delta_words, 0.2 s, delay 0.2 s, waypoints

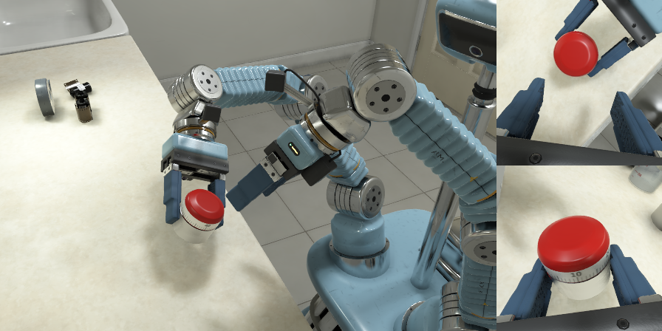R -78 501 521, 5 46 -89, -84 -46 -28, 61. L 8 435 505, -65 76 2, 47 38 79, 73. Camera 1416, 0 61 79, 100 0 0

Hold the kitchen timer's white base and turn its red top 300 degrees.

R right 7 up 1 near 1 tipaway 2 ccw 2 tipleft 12 close 9 L left 21 down 1 away 8 tipaway 0
